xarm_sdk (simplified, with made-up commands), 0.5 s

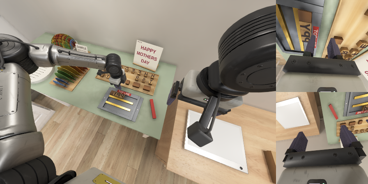R 360 -79 318, 0 0 -100, 0 100 0, 94. L 478 245 73, -1 0 -100, 100 1 -1, 36. Camera 220 23 568, 44 17 -88, 36 -93 0
right.set_servo_cartesian([360.2, -79.4, 318.3, 180.0, 0.0, 180.0])
right.set_gripper_position(850)
left.set_servo_cartesian([477.7, 245.1, 73.3, -179.7, 0.0, 90.8])
left.set_gripper_position(328)

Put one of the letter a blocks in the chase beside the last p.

right.set_servo_cartesian([360.3, -79.4, 318.3, 180.0, 0.0, 180.0])
left.set_servo_cartesian([578.1, 321.4, 73.9, -180.1, -0.1, 91.3])
left.set_gripper_position(409)
